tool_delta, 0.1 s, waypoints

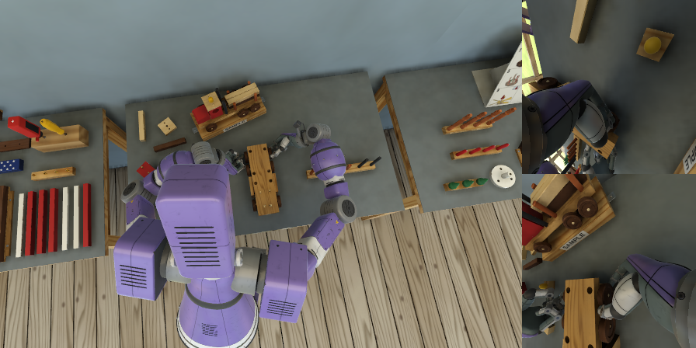R 37 1139 382, -74 39 -54, -13 71 69, 27, tips 14 17 124, 14 74 125, 6 44 63, -10 43 56. L -83 1133 363, 61 50 61, -12 -70 70, 0, tips 21 -44 80, 17 -48 125, 6 -44 75, -10 -40 66. Base. Camera 1181, 0 97 25, 100 0 0

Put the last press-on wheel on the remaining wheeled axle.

R501500499500499500503t500498500i500501500r500500500 L500500500500501499500t500500500i500500500m500500501r500500500 B500500500
